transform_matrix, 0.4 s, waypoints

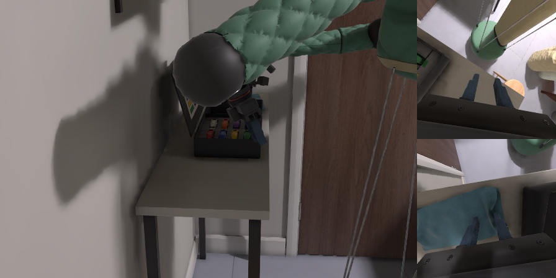R 784 -156 28, 0 0 -100, -65 76 0, 34. L 386 307 105, -34 -24 -91, -83 54 16, 34. Base. Camera -383 1341 593, 63 -69 -35, -74 -67 -2
right matrix: -0.761 -0.649 0.001 0.784 -0.649 0.761 0.001 -0.156 -0.002 0.000 -1.000 0.028; gripper: 0.034
left matrix: -0.451 -0.825 -0.339 0.386 -0.805 0.540 -0.243 0.307 0.384 0.163 -0.909 0.105; gripper: 0.034
base: 0.000 0.000 0.000

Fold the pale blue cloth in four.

right matrix: -0.761 -0.649 0.000 0.780 -0.649 0.761 0.001 -0.151 0.000 0.000 -1.000 0.058
left matrix: -0.452 -0.826 -0.338 0.386 -0.805 0.540 -0.244 0.307 0.384 0.162 -0.909 0.105
